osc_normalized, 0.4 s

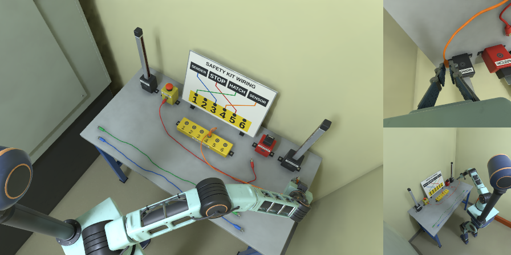R 783 -209 907, 61 24 -76, -38 93 -1, 13. Base. Camera 197 -212 2088, 28 37 -89, 81 -58 1

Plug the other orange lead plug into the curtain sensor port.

[0.004, -0.003, -0.002, 0.001, -0.001, 0.013, 1.00, 0.000, 0.000, 0.000]
